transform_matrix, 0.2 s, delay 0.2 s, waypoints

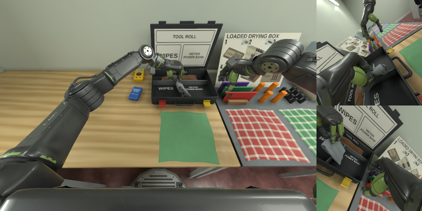R 487 -302 160, 3 0 -100, 100 -1 3, 60, tips 15 9 124, 21 84 125, 4 84 125, -13 85 122, -28 87 109. L 573 -111 111, 2 -37 -93, -5 93 -37, 0, tips 15 -32 123, 21 -47 125, 4 -45 125, -13 -47 122, -27 -48 110. Base. Head 0 52. Camera 98 -2 505, 61 0 -79, 0 -100 0
right matrix: 0.009 0.999 0.031 0.487 1.000 -0.009 0.001 -0.302 0.002 0.031 -1.000 0.160; gripper: 0.060; thumb: 0.015 0.009 0.124; index: 0.021 0.084 0.125; middle: 0.004 0.084 0.125; ring: -0.013 0.085 0.122; little: -0.028 0.087 0.109
left matrix: -0.998 -0.053 0.015 0.573 -0.055 0.926 -0.373 -0.111 0.006 -0.373 -0.928 0.111; gripper: 0.000; thumb: 0.015 -0.032 0.123; index: 0.021 -0.047 0.125; middle: 0.004 -0.045 0.125; ring: -0.013 -0.047 0.122; little: -0.027 -0.048 0.110
base: 0.000 0.000 0.000
head: 0.002 0.909

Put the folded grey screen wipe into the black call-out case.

right matrix: 0.011 0.999 0.038 0.487 1.000 -0.011 0.003 -0.302 0.003 0.038 -0.999 0.160
left matrix: -0.998 -0.053 0.014 0.573 -0.055 0.923 -0.380 -0.100 0.007 -0.380 -0.925 0.104; thumb: 0.020 -0.070 0.104; index: 0.018 -0.026 0.113; middle: 0.005 -0.036 0.118; ring: -0.013 -0.048 0.122
